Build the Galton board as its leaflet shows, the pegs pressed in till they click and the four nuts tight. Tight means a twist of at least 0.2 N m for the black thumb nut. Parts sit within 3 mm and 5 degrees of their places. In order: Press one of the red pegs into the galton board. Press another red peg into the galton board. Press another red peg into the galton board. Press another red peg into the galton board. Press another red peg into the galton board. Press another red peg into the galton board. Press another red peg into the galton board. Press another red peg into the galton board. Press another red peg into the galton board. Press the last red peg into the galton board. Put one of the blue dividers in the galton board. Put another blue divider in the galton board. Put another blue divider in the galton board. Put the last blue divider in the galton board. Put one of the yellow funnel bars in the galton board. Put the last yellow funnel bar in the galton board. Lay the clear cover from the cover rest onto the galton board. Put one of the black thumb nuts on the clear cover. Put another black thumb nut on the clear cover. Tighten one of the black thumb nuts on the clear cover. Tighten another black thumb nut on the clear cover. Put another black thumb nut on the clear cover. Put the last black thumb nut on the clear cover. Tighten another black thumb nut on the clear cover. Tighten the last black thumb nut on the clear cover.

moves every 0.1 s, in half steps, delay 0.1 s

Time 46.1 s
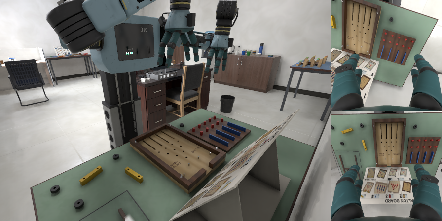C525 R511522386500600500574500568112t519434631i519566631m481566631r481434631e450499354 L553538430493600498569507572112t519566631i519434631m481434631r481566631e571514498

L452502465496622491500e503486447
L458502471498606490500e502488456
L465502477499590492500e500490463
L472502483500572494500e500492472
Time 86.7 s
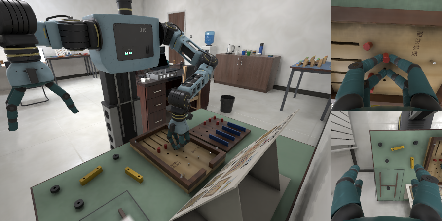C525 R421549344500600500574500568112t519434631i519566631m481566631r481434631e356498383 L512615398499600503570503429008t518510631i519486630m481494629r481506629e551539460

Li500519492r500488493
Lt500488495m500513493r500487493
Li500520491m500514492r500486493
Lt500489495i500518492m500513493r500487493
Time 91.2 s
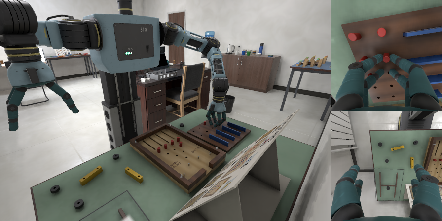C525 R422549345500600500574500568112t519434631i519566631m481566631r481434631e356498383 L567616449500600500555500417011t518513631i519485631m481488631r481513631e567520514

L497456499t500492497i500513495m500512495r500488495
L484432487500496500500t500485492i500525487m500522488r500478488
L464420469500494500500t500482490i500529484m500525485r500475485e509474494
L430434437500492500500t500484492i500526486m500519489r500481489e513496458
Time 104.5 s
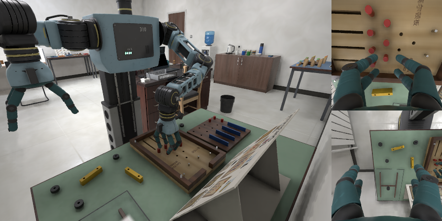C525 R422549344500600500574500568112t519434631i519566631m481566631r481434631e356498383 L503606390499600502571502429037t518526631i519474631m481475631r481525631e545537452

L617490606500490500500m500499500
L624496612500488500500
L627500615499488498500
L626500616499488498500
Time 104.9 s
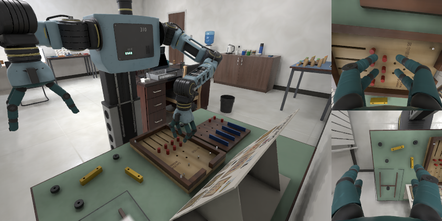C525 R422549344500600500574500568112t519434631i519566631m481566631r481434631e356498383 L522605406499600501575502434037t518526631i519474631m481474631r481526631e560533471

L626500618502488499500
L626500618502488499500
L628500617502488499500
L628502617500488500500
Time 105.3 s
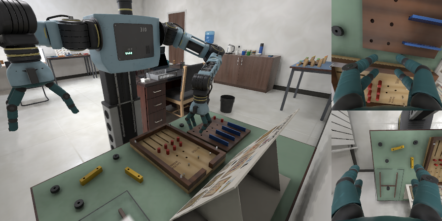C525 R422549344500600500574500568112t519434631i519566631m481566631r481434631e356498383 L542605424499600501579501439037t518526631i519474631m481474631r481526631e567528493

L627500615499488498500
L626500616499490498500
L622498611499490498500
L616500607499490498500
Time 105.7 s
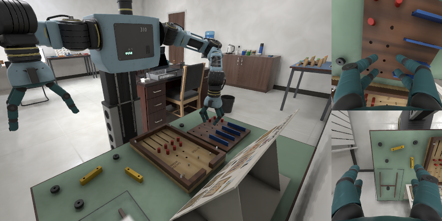C525 R422549345500600500574500568112t519434631i519566631m481566631r481434631e356498383 L562605442499600500582501443037t518526631i519474631m481474631r481526631e567520512

L602504593499490498500
L584510576501492497500
L557520551502494499500
L531528531
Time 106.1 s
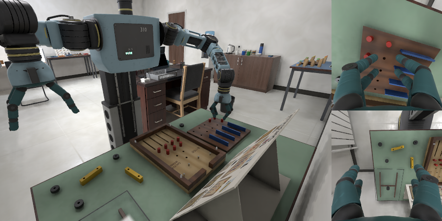C525 R422549345500600500574500568112t519434631i519566631m481566631r481434631e356498383 L577606455500600500585500447037t518526631i519474631m481474631r481526631e565516521

L512524515500498500500
hold
hold
hold
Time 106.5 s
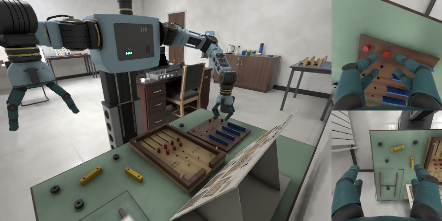C525 R422549345500600500574500568112t519434631i519566631m481566631r481434631e356498383 L578610456500600500585500448037t518526631i519474631m481474631r481526631e565516521

L498500501
hold
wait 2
L500514500t500496500i500505500m500504500r500495500
L500528500e505506485
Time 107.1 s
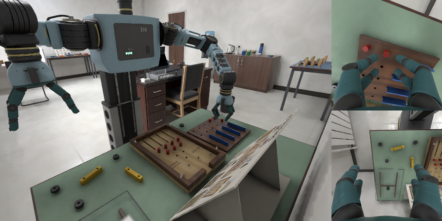C525 R422549345500600500574500568112t519434631i519566631m481566631r481434631e356498383 L578610456500600500585500448035t518526631i519475631m481474631r481525631e565517521

L498536501t500496500i500505500m500504500
L498534501t500496500i500505500m500504500r500495500
L498524501t500496500i500505500m500504500r500495500
Lt500496500i500505500m500504500
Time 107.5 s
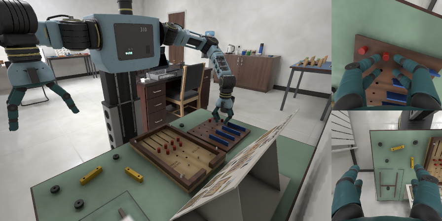C525 R422549345500600500574500568112t519434631i519566631m481566631r481434631e356498383 L578615456500600500585500448024t518520631i519481631m481479631r481519631e566518519

Lt500496500i500505500m500504500r500495500
Lt500496500i500505500m500504500r500495500
Lt500496500i500505500m500504500
Lt500496500i500505500m500504500r500495500
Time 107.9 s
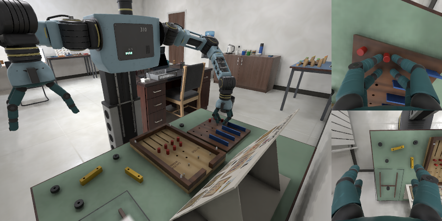C525 R422549345500600500574500568112t519434631i519566631m481566631r481434631e356498383 L578616456500600500585500448014t518516631i519486631m481484631r481514631e566518518

Lt500496500i500504500m500504500r500496500
L499496503t500501500i500500499m500504500
L499480503i500500499m500501500
L497458499t500492497i500515494m500511496r500489495
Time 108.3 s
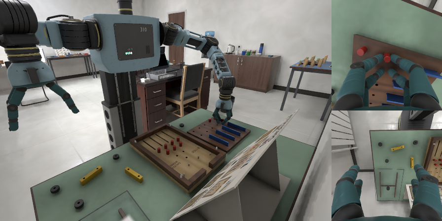C525 R422549345500600500574500568112t519434631i519566631m481566631r481434631e356498383 L578615456500600500585500448013t518515631i519486631m481488631r481510631e566518519

L487432488500504500500t500483493i500526487m500522489r500478488
L471418471500506500500t500477488i500534479m500530481r500470480
L442434441500508500500t500479489i500531481m500524484r500476484
L413460412500510500500t500480490i500530482m500522486r500478485
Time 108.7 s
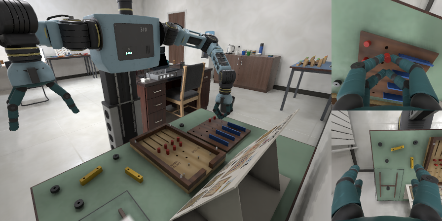C525 R422549345500600500574500568112t519434631i519566631m481566631r481434631e356498383 L575605452500600499584500446007t518513630i519489630m481494628r481504628e566515520

L394482389500510500500t500481491r500478486
L383492379500512500500r500479486
L380496376500512500500i500529483m500521487e511544377
L378498376500510500500t500482492r500479487
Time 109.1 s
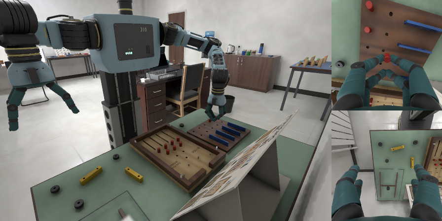C525 R422549344500600500574500568112t519434631i519566631m481566631r481434631e356498383 L557603434500600500581500441007t518512630i519489631m481494628r481504628e568522505

L378498378500510500500
L378498376498510501500
L380498376498512501500
L380498378498512501500
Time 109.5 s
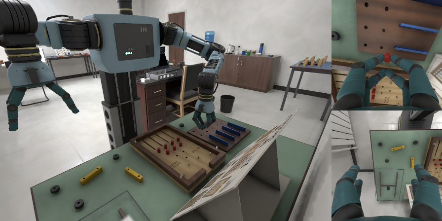C525 R422549344500600500574500568112t519434631i519566631m481566631r481434631e356498383 L539603414500600500577500437008t518513630i519489631m481494628r481504628e566529483

L382496381498510501500m500520488
L387498388498510501500
L401508404498508501500
L422520423498508501500
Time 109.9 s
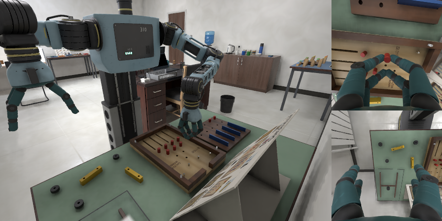C525 R422549344500600500574500568112t519434631i519566631m481566631r481434631e356498383 L521603395500600501574501432008t518513630i519489631m481494628r481504628e556533462

L451532453
L475538475i500528484r500480488
L491530493
hold
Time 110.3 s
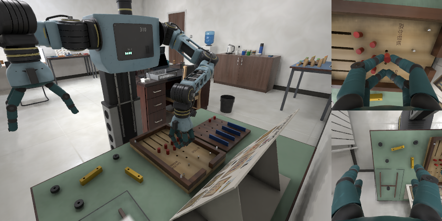C525 R422549344500600500574500568112t519434631i519566631m481566631r481434631e356498383 L514608389500600501572501431008t518513630i519489631m481494628r481504628e549536455

hold
hold
hold
L501500504
L501504504497500499500
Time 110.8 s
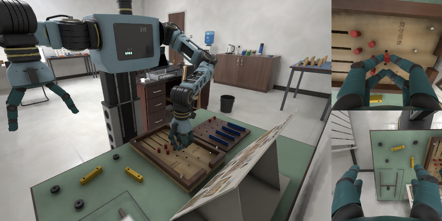C525 R422549344500600500574500568112t519434631i519566631m481566631r481434631e356498383 L514609389500600500572500431008t518513630i519489631m481494628r481504628e549536455

L500508504497500497500e501496497
L498512505
L498514505497500497500
L500514504
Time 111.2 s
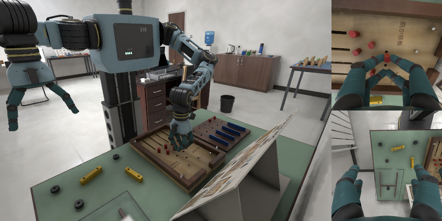C525 R422549344500600500574500568112t519434631i519566631m481566631r481434631e356498383 L514611389501600499572498431008t518513630i519489631m481494628r481504628e549536455

L501516504t500483492m500519488
L501514502
L499514503
L499514503
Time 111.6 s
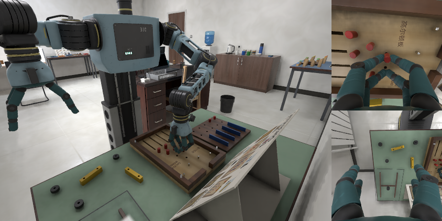C525 R422549344500600500574500568112t519434631i519566631m481566631r481434631e356498383 L514613389502600498572498431008t518513630i519489631m481494628r481504628e548537455

L499514503
L501516502
L501520502
L501520502i500529483m500520488r500480487
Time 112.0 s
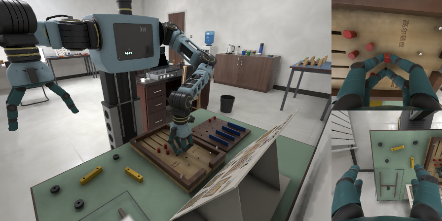C525 R421549345500600500574500568112t519434631i519566631m481566631r481434631e356498383 L514615389502600498572497431007t518512630i519489631m481494628r481504628e548537455

hold
hold
hold
L501506502t500487495i500523488m500516491r500484491
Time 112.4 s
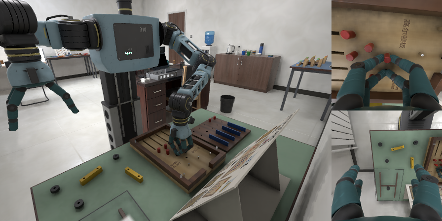C525 R422549345500600500574500568112t519434631i519566631m481566631r481434631e356498383 L514616389502600498572497431007t518512630i519489631m481494628r481504628e547538455

L501504502t500495498i500508496m500506497r500494497
L501502502t500501500i500499500m500499500r500501500
L501500502t500503500i500497500m500497500r500503500
L501498502t500505500i500495500m500495500r500505500
L501492502t500514500i500485500m500486501r500517501
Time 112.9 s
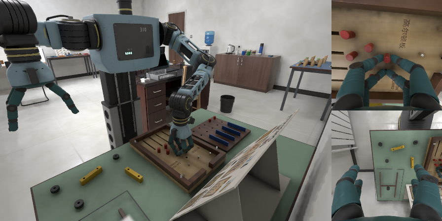C525 R422549344500600500574500568112t519434631i519566631m481566631r481434631e356498383 L514616389502600498572498431013t518516630i519486630m481490629r481507628e547538455

L501474504t500512501i500484500m500485502r500517502
L503456507t500507501i500489500m500487502r500515502
L517444528i500496500
L534442553i500501501r500505501
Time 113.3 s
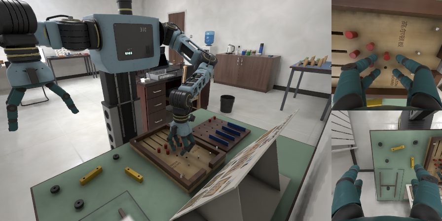C525 R422549344500600500574500568112t519434631i519566631m481566631r481434631e356498383 L515610390502600498572497431038t518526631i519473631m481476631r481523630e550536456

L556458587
L576476616503502501500i500501500m500499500
L588492635m500499500
L594498644
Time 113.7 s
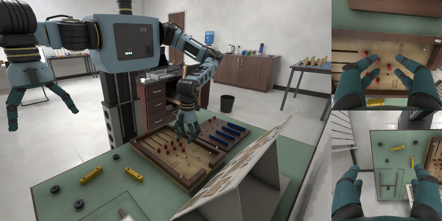C525 R422549344500600500574500568112t519434631i519566631m481566631r481434631e356498383 L525605405501600498572497430036t518526631i519474631m481475631r481526631e561532472

L594500645
L595500647
L595500647503500501500
L595502647
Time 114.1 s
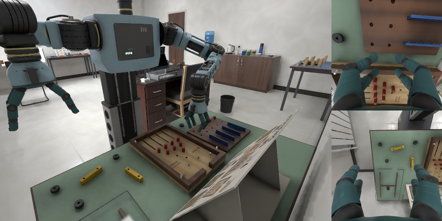C525 R422549344500600500574500568112t519434631i519566631m481566631r481434631e356498383 L540605428501600498572498430036t518526631i519474631m481474631r481526631e568526496

L593502642
L588502635503500501500
L577504618
L563510598
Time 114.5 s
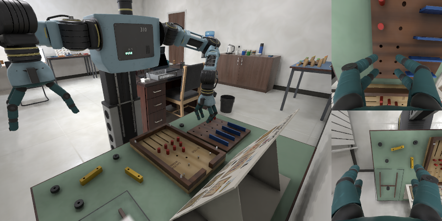C525 R422549345500600500574500568112t519434631i519566631m481566631r481434631e356498383 L554605449500600498571499430036t518526631i519474631m481474631r481526631e566518518

L542520567
L524528540
L509524518
L503516507
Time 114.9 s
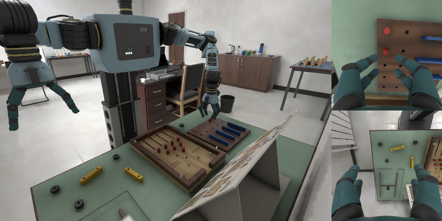C525 R422549345500600500574500568112t519434631i519566631m481566631r481434631e356498383 L560609457500600499571499430036t518526631i519474631m481474631r481526631e564515524

hold
hold
hold
hold
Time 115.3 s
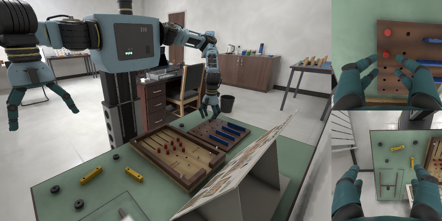C525 R422549345500600500574500568112t519434631i519566631m481566631r481434631e356498383 L560610458500600499571499430036t518526631i519474631m481474631r481526631e564516524

L497514499t500495500i500504500m500505500r500495500
L497526499502502499500
L496534500i500504500r500495500
L498532501t500495500i500504500m500504500r500495500e506510483
L496522501500500500500i500504500m500504500r500495500
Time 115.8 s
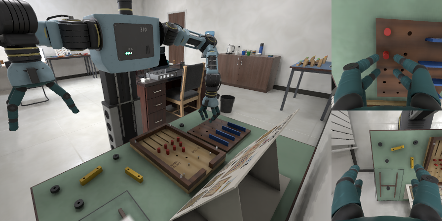C525 R422549344500600500574500568112t519434631i519566631m481566631r481434631e356498383 L560614457500600500571500430028t518521631i519478631m481479631r481521631e565518521

Lt500495500i500504500m500504500r500495500
L499504503t500495500i500504500m500504500r500495500
Lt500495500i500504500m500504500r500495500
Lt500495500i500504500m500504500r500495500
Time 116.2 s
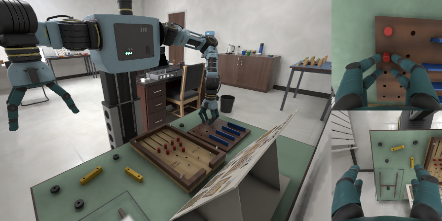C525 R422549345500600500574500568112t519434631i519566631m481566631r481434631e356498383 L559616457500600500571500430017t518515631i519482631m481483631r481516631e565518520

Lt500495500i500504500m500504500r500495500
Li500504500m500504500r500496500
L498496501t500501500i500499500m500504500
L498480501t500495498i500507497m500506498r500494497
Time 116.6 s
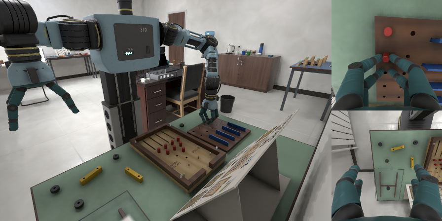C525 R422549345500600500574500568112t519434631i519566631m481566631r481434631e356498383 L559616457500600500571500430011t518512631i519484631m481487631r481511631e565518520

L497458499t500488494i500519492m500516492r500483491
L491434488t500482491i500527487m500523487r500476486
L477420470t500484493i500524489m500518490r500482490
L453434435t500485493i500523489m500516491r500484491
